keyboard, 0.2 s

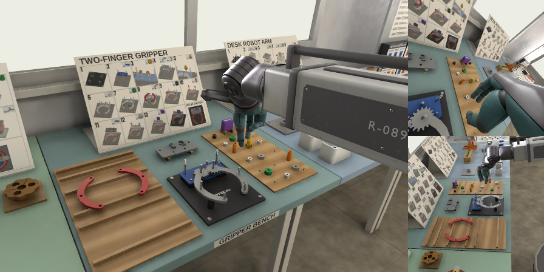R 123 393 721, 6 100 -1, 31 -1 95, 27, tips 15 26 122, 23 68 123, 6 68 123, -9 32 78, -18 32 70. Base. Camera 510, 2 48 88, 100 -5 0

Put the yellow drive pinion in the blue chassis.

> d12 r4 w38 q11 j1
